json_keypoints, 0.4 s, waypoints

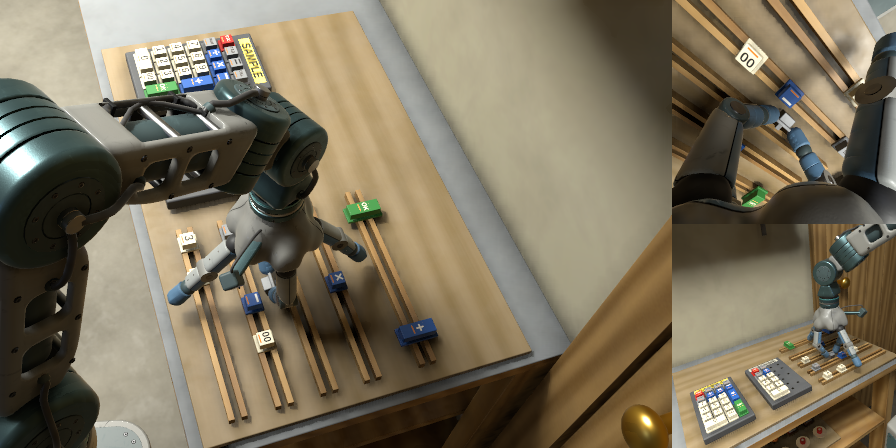R 460 156 38, 0 0 -100, -23 97 0, 21, tips 0 -21 157, 118 0 143, 0 19 157, -114 0 146. Camera 406 -336 865, 14 56 -82, 99 -10 10
{"arm": {"points": [459.6, 155.4, 157.8, 464.5, 136.0, 37.7, 455.1, 175.5, 37.8], "thumb": [0.0, -20.9, 157.4], "index": [118.3, 0.0, 143.3], "middle": [0.0, 18.7, 157.4], "ring": [-114.0, 0.0, 146.4]}}

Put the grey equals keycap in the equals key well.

{"arm": {"points": [463.7, 156.9, 157.6, 467.0, 144.7, 37.6, 461.0, 169.7, 37.6], "thumb": [0.0, -18.6, 156.5], "index": [118.3, 0.0, 143.5], "middle": [0.0, 15.4, 155.9], "ring": [-113.9, 0.0, 146.5]}}
